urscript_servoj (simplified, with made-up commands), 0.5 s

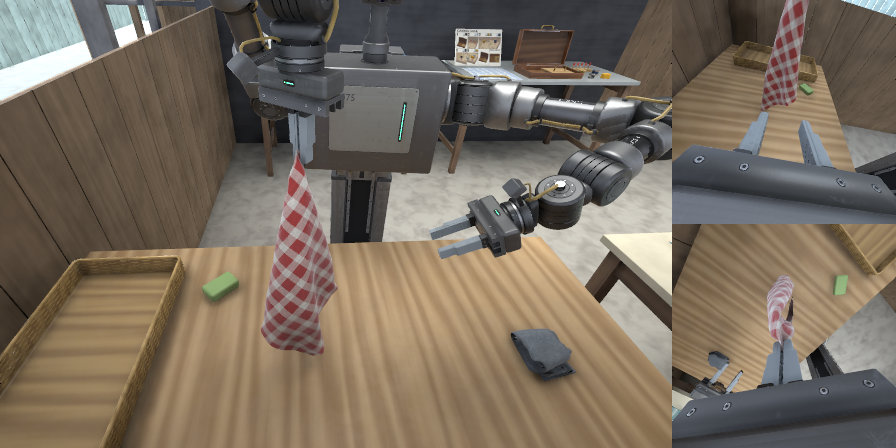R joints 148 8 -126 87 -70 58 10, 501 -129 458, 0 0 -100, -50 -87 0, 2. L joints 101 56 -109 120 -15 20 -99, 484 121 280, 8 -90 -42, -100 -9 0, 43. Torso joints 727. Base. Camera 966 -69 683, -79 -1 -61, -4 100 3
right: servoj([2.5761, 0.1372, -2.1975, 1.5183, -1.2280, 1.0109, 0.1812])
right: rq_move(251)
left: servoj([1.7611, 0.9817, -1.8939, 2.0917, -0.2650, 0.3531, -1.7327])
left: rq_move(154)
set_torso([0.727])
set_base([0.000, 0.000, 0.0000])

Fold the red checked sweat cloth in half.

right: rq_move(255)
set_base([0.000, 0.000, 0.0003])
